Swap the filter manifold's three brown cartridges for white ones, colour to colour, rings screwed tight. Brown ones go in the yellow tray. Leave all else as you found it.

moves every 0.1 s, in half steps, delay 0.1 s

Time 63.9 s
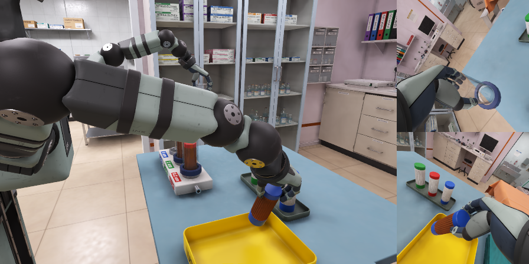C519 R539578360486591539594500533031t513518604i518562605m503562605r490558602e457511313 L504538511500600500402500482047t512490604i517430605m504430605r490436602e414500493

R497540499494500496500
R501526488486500493500e511506508
R505518478479500492500
R507520472472500491500
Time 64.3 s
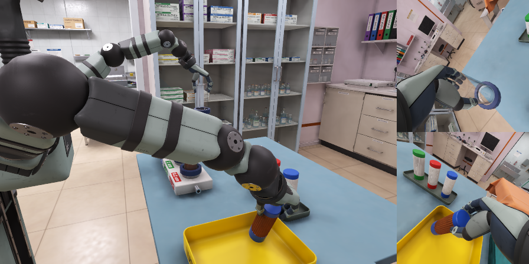C519 R540585358489594532594500533031t513518604i518562605m503562605r490558602e458512314 L504538511500600500402500482047t512490604i517430605m504430605r490436602e414500493

R506532471469500490500
R505544473466502489500t500526492i499486497m501488496
R504554476468502489500
R502554481474500492500r500495498
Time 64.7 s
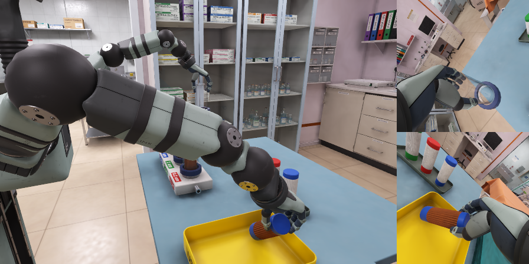C519 R542592351496599511595500532032t512518604i518563605m504562606r490559603e461510319 L503538511500600500402500482047t512490604i517430605m504430605r490436602e414500493

R500550487482500495500
R500544491489500496500
R498536496t502521494i499489498m500492497r501495499
R499518498t500507499i500497500m500498500r500498500
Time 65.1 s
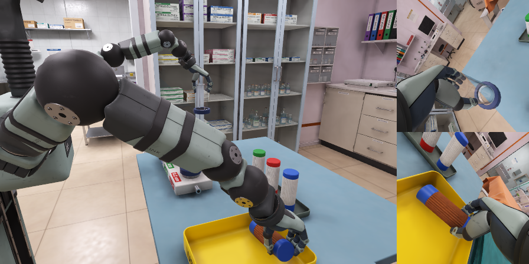C519 R543602348500600500594500533032t512517604i517562605m505561605r489560603e465513322 L504538511500600500402500482047t512490604i517430605m504430605r490436602e414500493

R497504499t499500500i500501500m500501501r500501500
Rt499500500i501501500
Rt499500500i500501500m500502500r500501500
Ri500501500r500501500
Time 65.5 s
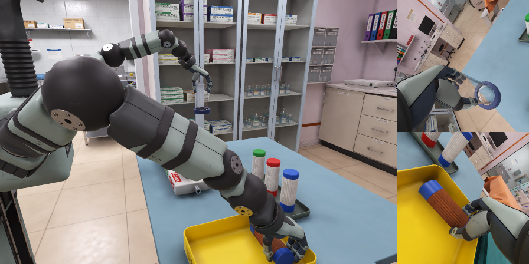C519 R543604348500600500594500533036t512514605i517564605m505562606r489561603e465513321 L504538511500600500402500482047t512490604i517430605m504430605r490436602e414500493

Rt500498499i500504500m500504499r500503500
Rt500494499i500507500m500505499r500508499
Rm499504500
Rt501497500i500503500r501504499
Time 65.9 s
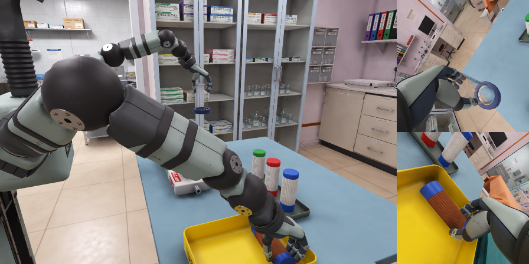C519 R543604348500600500594500533044t512511604i517569605m505567605r489566603e465513322 L504538511500600500402500482047t512490604i517430605m504430605r490436602e414500493

Ri500500501
Rt501501501i500498501
hold
hold
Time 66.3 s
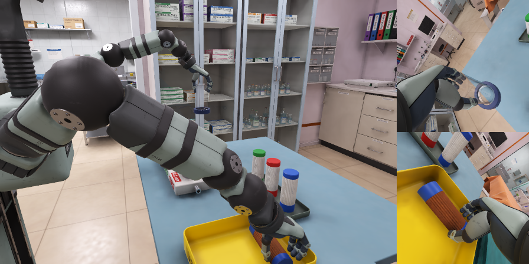C519 R543604348500600500594500533046t513510604i517569606m504568606r490569602e465513322 L504538511500600500402500482047t512490604i517430605m504430605r490436602e414500493

Rt500501500
R496494502t500498500i500502500m500502500r500502500
R498474501t500496500i500504500m500504500r500504500
R498450501
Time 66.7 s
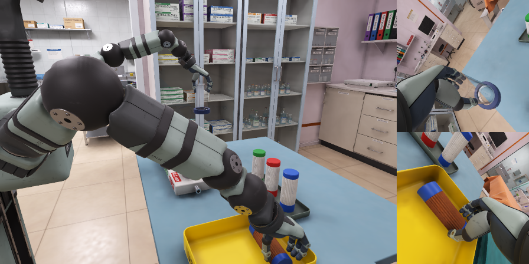C519 R543603348500600500595500533047t513509605i517569606m504569606r490569602e464512322 L504538511500600500402500482047t512490604i517430605m504430605r490436602e414500493

R498434505
R500432513
R512434539
R523440562
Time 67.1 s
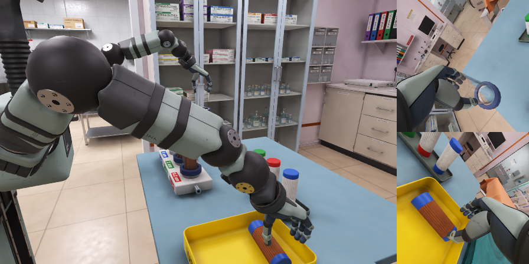C519 R544590350500600500595500533053t513506605i517572606m504572605r490572602e461505324 L503537511500600500402500482047t512490604i517430605m504430605r490436602e414500493

R531448578500498500500
R534454586
R535456587500498500500
R533460588500498500500
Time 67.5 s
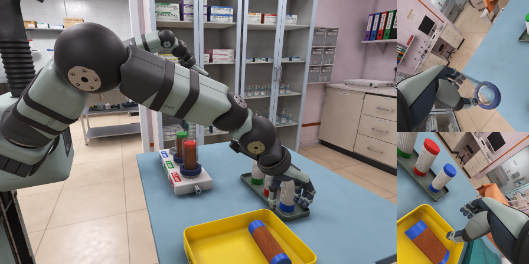C519 R551580366500600500594500534053t513506605i517572606m504572605r490572602e466502338 L504538511500600500402500482047t512490604i517430605m504430605r490436602e414500493

R533462588
R534466590501498497500
R536472589
R533480584500498500500
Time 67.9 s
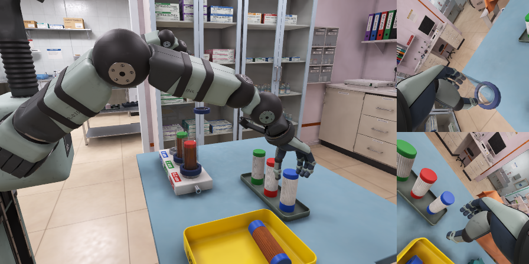C519 R559573385500600500594500535053t513506605i517572606m504572605r490572602e471505354 L504538511500600500402500482047t512490604i517430605m504430605r490436602e414500493

R524496564
R515510541
R506510517
hold
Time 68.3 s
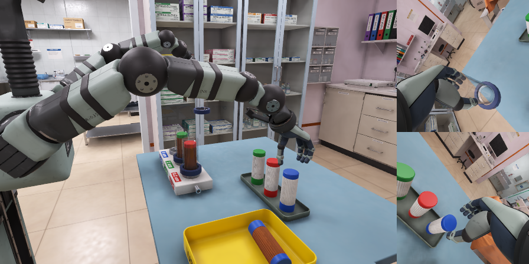C519 R564573398499600500594501535053t513506605i517572606m504572605r490572602e474510364 L504538511500600500402500482047t512490604i517430605m504430605r490436602e414500493

hold
hold
hold
hold
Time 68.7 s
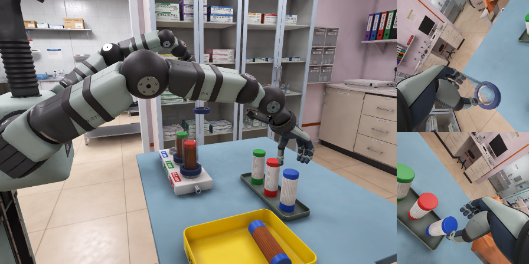C519 R565573398500600500594500535053t513506605i517572606m504572605r490572602e474510363 L504538511500600500402500482047t512490604i517430605m504430605r490436602e414500493

R497500499
hold
R497506499
R499520498
R498532496t500503500i500499500m500496500r500496500
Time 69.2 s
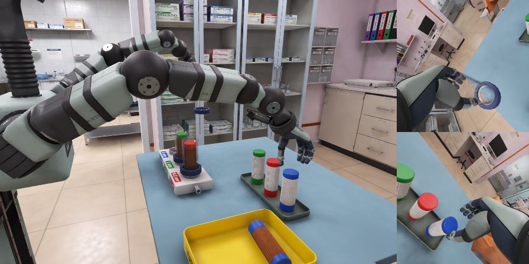C519 R565574398500600500594500535053t513506605i517572606m504572605r490572602e475511364 L504538511500600500402500482047t512490604i517430605m504430605r490436602e414500493

R498536496t500504500i500497500m500495500r500495500
R497534499t500504500
R496532500t500503500i500497500
R497524499t500502500i500497500
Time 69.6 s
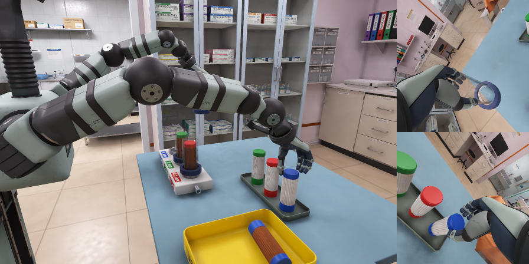C519 R565582397500600500594500535046t513510605i517570606m504567606r490568602e476514363 L504538511500600500402500482047t512490604i517430605m504430605r490436602e414500493

Rt500506499m500498499
Rt499500500i500500499m499500500
Rt499500500i500499500
Rt500502500i500496500m500497500r500497500
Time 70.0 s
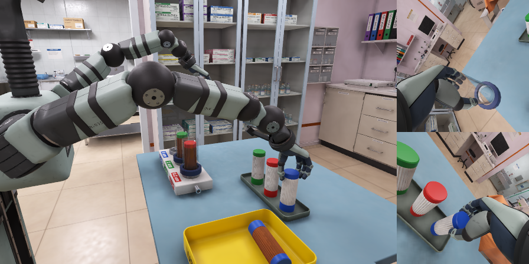C519 R565584397500600500594500535042t513513604i517568605m503567605r490568602e477515363 L504538511500600500402500482047t512490604i517430605m504430605r490436602e414500493

R496498500t500505500i500492500m500495500r500493500
Ri500495500m500495500r500495500
Rt500499500i500494500m500495500r500495500
Rt500506499i500497499m500499499r500495500
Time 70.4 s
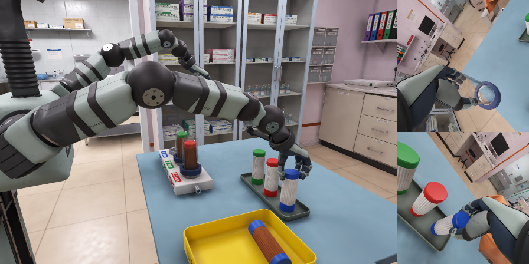C519 R565584397500600500594500535036t513514605i517563606m503563606r490562602e477515363 L504538511500600500402500482047t512490604i517430605m504430605r490436602e414500493

Rt501517497i500491498m500497499
Rt502529492i500487496m500495498
Rt503529491i500485496m501492498
Ri500483495m501490497r500499500
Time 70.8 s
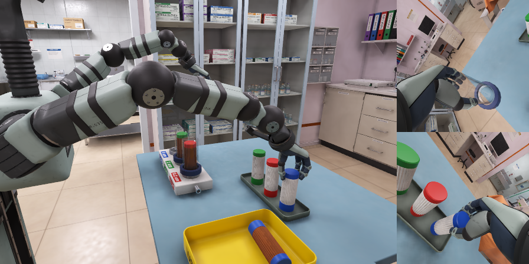C519 R565584397500600500594500535032t513518604i518562605m503563605r490558602e477515363 L504538511500600500402500482047t512490604i517430605m504430605r490436602e414500493

Ri499482495m501489497r500497500
hold
Rr500496499
hold
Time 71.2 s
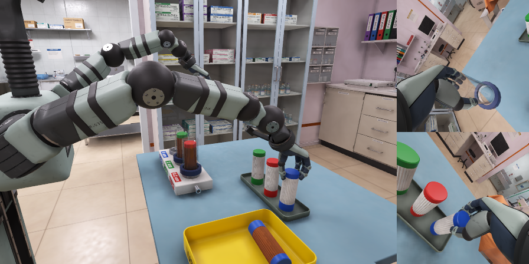C519 R565584397500600500594500535031t513518604i518561605m503563605r490557602e477515363 L504538511500600500402500482047t512490604i517430605m504430605r490436602e414500493

hold
hold
hold
R496498497
hold
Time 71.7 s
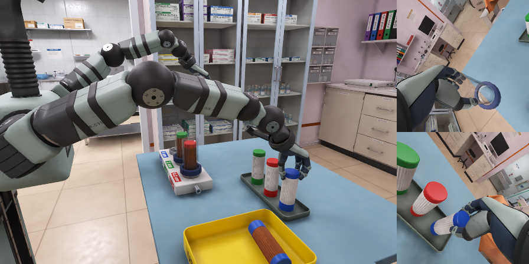C519 R565584397500600500594500535031t514518604i518561605m503563605r489556602e477515363 L504538511500600500402500482047t512490604i517430605m504430605r490436602e414500493

hold
hold
R496474500t500526491
R488456499
R462458494500496500500
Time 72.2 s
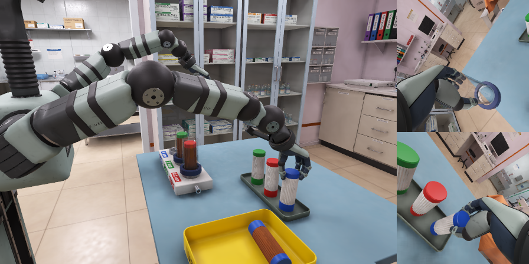C519 R565581397500600500594500535031t513518604i518561605m503563605r489556602e476513363 L504538511500600500402500482047t512490604i517430605m504430605r490436602e414500493

R430472489500494500500e471446454
R410476501500492500500e465442450
R401476520500488500500
R406480545500488500500
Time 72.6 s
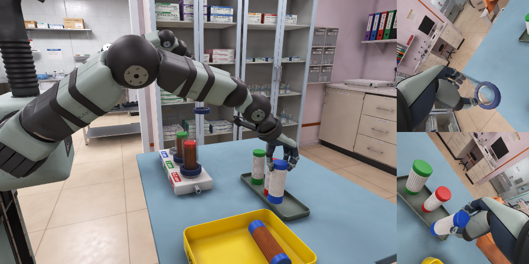C519 R550576397500600500592500540031t513518604i518561605m503563605r489556602e468500353 L504537511500600500402500482047t512490604i517430605m504430605r490436602e414500493

R415482563500486500500
R426486577498484501500
R434486585498484501500
R443488589500484500500
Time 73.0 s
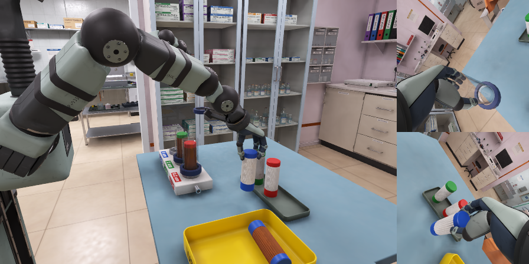C519 R534572411500600500587500550031t513518604i518561605m503563605r489556602e462493356 L504538511500600500402500482047t512490604i517430605m504430605r490436602e414500493

R447488594501484502500
R453490597501482502500
R459492599500482500500
R463492599500482500500
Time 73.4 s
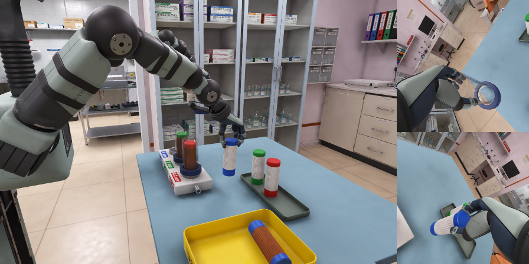C519 R523570431500600500580500560031t513518604i518561605m503563605r489556602e461492368 L504538511500600500402500482047t512490604i517430605m504430605r490436602e414500493

R463492599502482499500
R462492598502482499500
R460494597500482500500
R455492597500482500500
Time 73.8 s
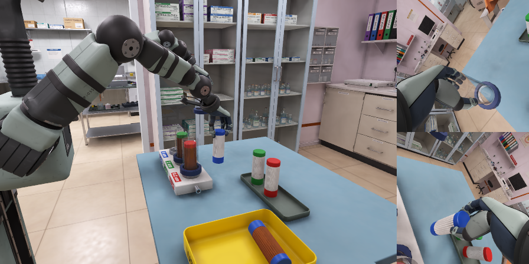C519 R516569453500600500571500570031t513518604i518561605m503563605r489556602e459495382 L504538511500600500402500482047t512490604i517430605m504430605r490436602e414500493

R449492593502482499500
R442492587502484499500
R435494582500486500500
R425494571500486500500
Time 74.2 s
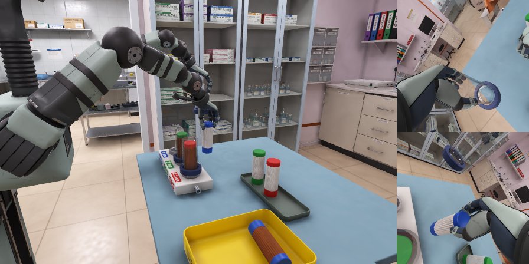C519 R505568473500600500562500578031t513518604i518561605m503563605r489556602e454498395 L504538511500600500402500482047t512490604i517430605m504430605r490436602e414500493

R415494558502486499500
R407494537502488499500
R405494519500490500500e474484506
R416496500500492500500e480482496
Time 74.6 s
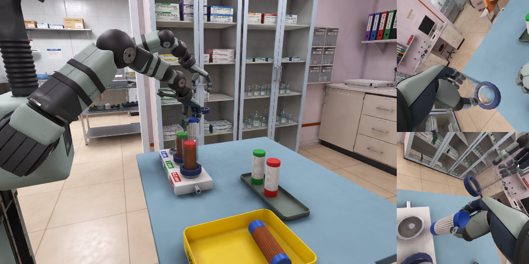C519 R487567485500600500554500584031t513518604i518561605m503563605r489556602e447496399 L503538512500600500402500482047t512490604i517430605m504430605r490436602e414500493

R438498490500494500500e487482491
R464498490e493490494
hold
Rt502526492r501496499
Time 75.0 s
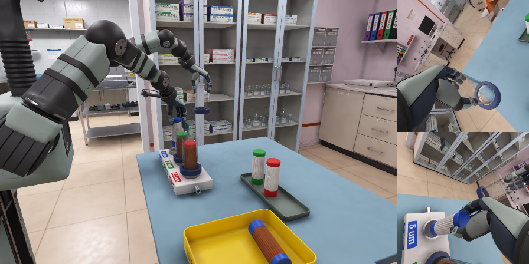C519 R476567484500600500551500586031t513518604i518561605m503563605r489556602e445493398 L503538511500600500402500482047t512490604i517430605m504430605r490436602e414500493

hold
hold
R497498495
hold
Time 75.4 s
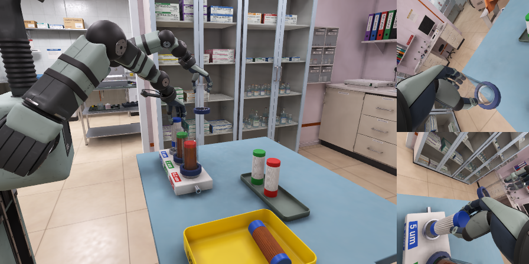C519 R476567484500600500551500586031t513518604i518561605m503562605r490555602e445493398 L503538511500600500402500482047t512490604i517430605m504430605r490436602e414500493

hold
R499508498
R497518499502500499500
R497526499
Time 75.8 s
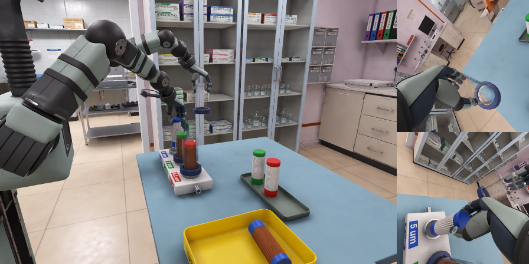C519 R476568484500600500551500586031t513518604i518561605m503562605r490555602e446494398 L503538511500600500402500482047t512490604i517430605m504430605r490436602e414500493

R498528496
R498530496
R498528496
R498516496
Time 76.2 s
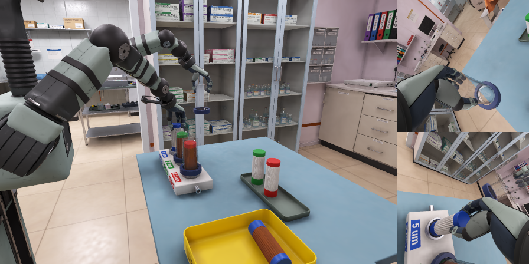C519 R476575484500600501551499586031t513518604i518561605m503562605r490555602e447496400 L503538511500600500402500482047t512490604i517430605m504430605r490436602e414500493

hold
hold
hold
R501504497
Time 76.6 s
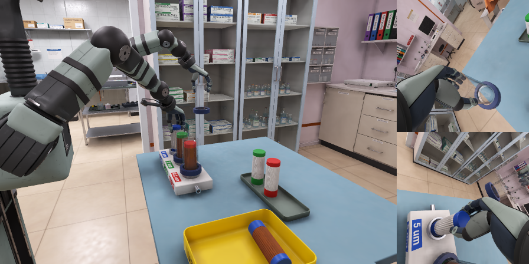C519 R475575484501600501551499586031t513517604i518561605m503562605r490555602e447496400 L503538511500600500402500482047t512490604i517430605m504430605r490436602e414500493

hold
R499498498500500500500
hold
hold
hold
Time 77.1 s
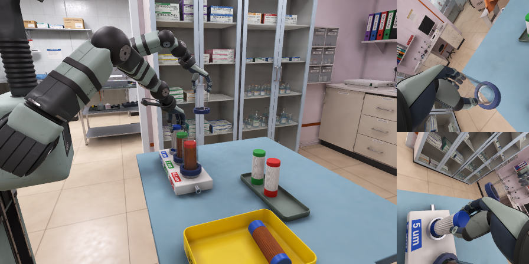C519 R476575484501600501551499586031t513517604i518561605m503562605r490555602e447496400 L503538511500600500402500482047t512490604i517430605m504430605r490436602e414500493

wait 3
Rt500527492i499483496
hold
Rt500521495i500487497m500492498r500498499
Rt500507499i500496499m500497499r500499500
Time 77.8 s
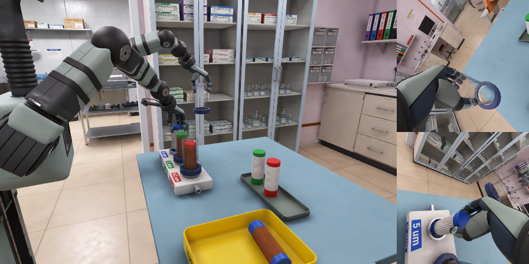C519 R476575484501600501551499586031t513517604i517561605m503562605r490555602e447496400 L503538511500600500402500482047t512490604i517430605m504430605r490436602e414500493

Rt501500500i500501500m500501500r500501500
hold
Rt501500500i500501500m500501500r500501500
Ri500501500m500501500r500502500
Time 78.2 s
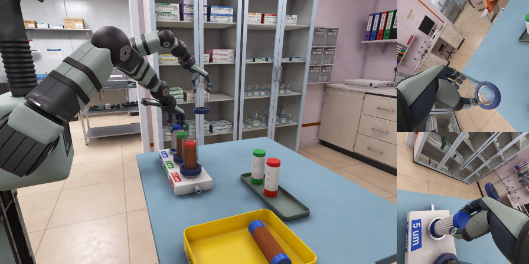C519 R476575484501600501551499586035t513515604i518562605m503563605r490556602e447496400 L503538511500600500402500482047t512490604i517430605m504430605r490436602e414500493

Rt500498500i500503500m500503500r500504500
Rt499494500i500507500m500506500r500508500
Ri500505500m500505500r500510500
Rt499497500m500502500r500508500
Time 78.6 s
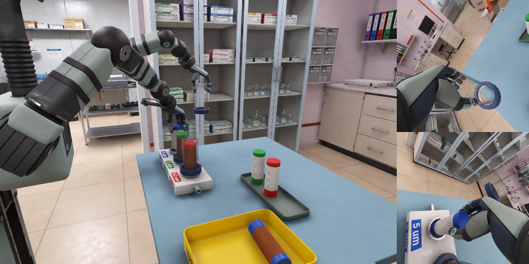C519 R476575484501600501551499586043t513511605i518567605m503567605r490562602e447496400 L503538511500600500402500482047t512490604i517430605m504430605r490436602e414500493

R498494496r500505500
R498476496t500497500i500503500m500503500r500506500
R499456494i500504500m500504500
R504446480500502500500t500497500r500504500
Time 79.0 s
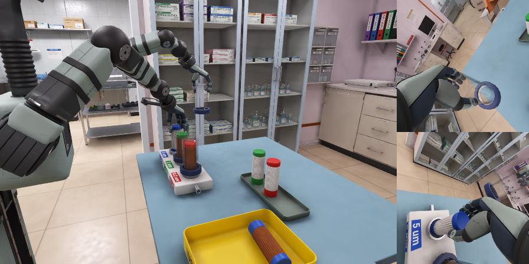C519 R476572484501600501551499586049t513508605i518570605m503570605r490570602e446494398 L503538511500600500402500482047t512490604i517430605m504430605r490436602e414500493

R508448465500504500500 L495498494
R516458437500508500500 L482500480
R525470413500512500500 L467504463
R530478400500516500500 L450506446
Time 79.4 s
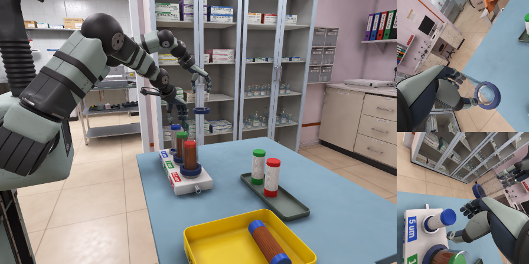C519 R479563475501600501555499583053t513506605i518572605m503572605r490573602e446487387 L501538509500600500402500482047t512490604i517430605m504430605r490436602e409498496

R530482395500520500500 L439506436
R530486395500520500500 L434506432
R531490397498520501500 L434508432498498501500
R533494396498522501500 L436508431
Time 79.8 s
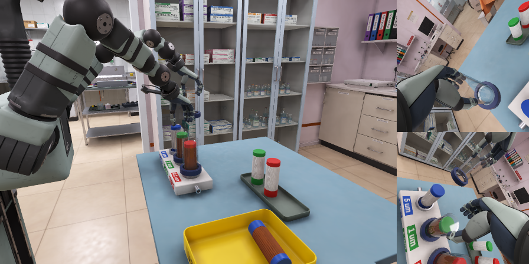C519 R485560453501600501566499575053t513506605i518572605m503572605r490573602e446481371 L489540497500600501402501481047t512490604i517430605m504430605r490436602e397495503

R532494394500522500500 L439508436
R530492395500522500500 L448506447500500500500e478500510
R530492395498520501500 L461504459
R529492398498518501500e501504427 L478502477
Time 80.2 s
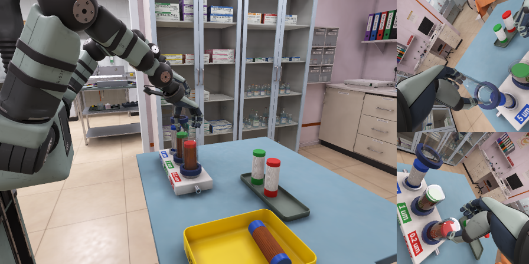C519 R492558431500600501577499564053t513506605i518572605m503572605r490573602e444479355 L477542485501600500402501480047t512490604i517430605m504430605r490436602e391495506

R531494401500516500500e501508427
R525496417500512500500
R517496439
R509496467498502501500
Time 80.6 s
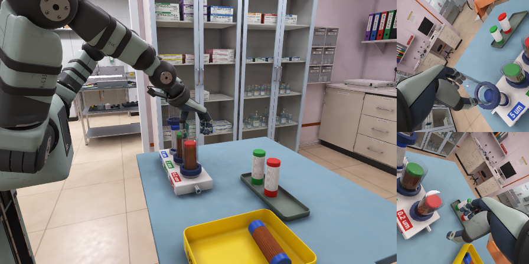C519 R498558412500600501583500555053t513506605i518572605m503572605r490573602e443481342 L476542483500600500402500480047t512490604i517430605m504430605r490436602e391494506

R501496488
hold
hold
hold
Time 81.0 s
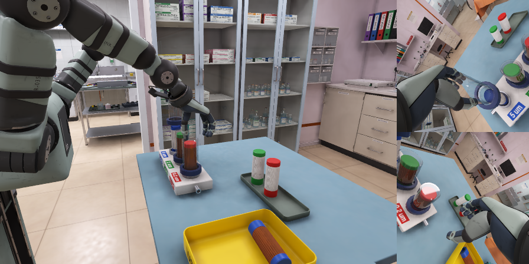C519 R499557410500600500583500555053t513506605i518572605m503572605r490573602e443481341 L476542483500600500402500480047t512490604i517430605m504430605r490436602e391494506

hold
R497500499
hold
L498498501
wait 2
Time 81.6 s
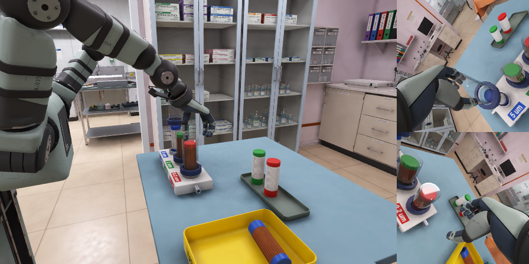C519 R499557410500600500583500555053t513506605i518572605m503572605r490573602e443481341 L476542483500600500402500480047t512490604i517430605m504430605r490436602e391495506

hold
L498508496
L497518495
L498526496
L497528499502500499500
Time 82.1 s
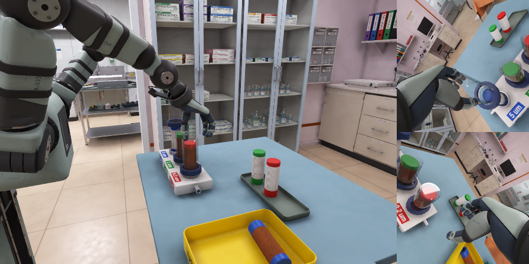C519 R499557410500600500583500555053t513506605i518572605m503572605r490573602e443481341 L476546483500600500402500480047t512490604i517430605m504430605r490436602e391496506

L497518499
hold
hold
hold
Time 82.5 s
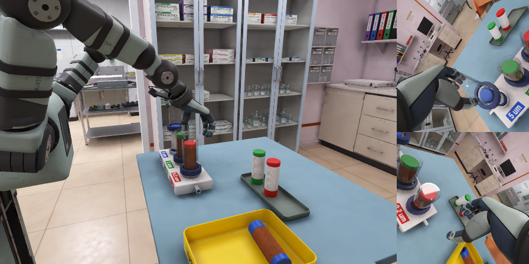C519 R499557410500600500583500555053t513506605i518572605m503572605r490573602e443481341 L476548483500600501402501480047t512490604i517430605m504430605r490436602e392496507

L497522499
L497546499
L497566499
L497570499
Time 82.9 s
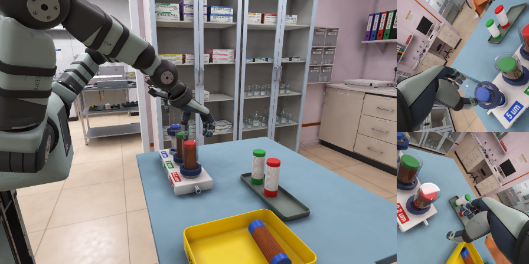C519 R499557410500600500583500555053t513506605i518572605m503572605r490573602e443481341 L476557483500600501402501480047t512490604i517430605m504430605r490436602e393499509

L496568497498500501500
L496560497e518530514
L496544497e516526510
L497532499
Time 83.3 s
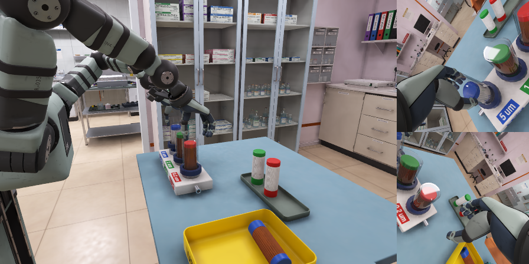C519 R499557410500600500583500555053t513506605i518572605m503572605r490573602e443481341 L476570483500600501402500480047t512490604i517430605m504430605r490436602e396505512

L497524499
L499520498t501478497i500514499m501509498
L499510498t500492500i500505500m500503500
Lt500501500i500499500m500499500
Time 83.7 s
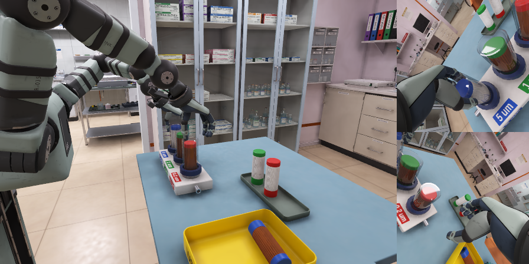C519 R498557410500600500583500555053t513506605i518572605m503572605r490573602e443481341 L476574483500600500402500480048t512491605i518430605m504430605r490436602e397507513

L497502499r500499500
Li500499500m500499500r500498500
Lt501500500i500499500m500499500
Lt501502500i500497500m500497500r500496500
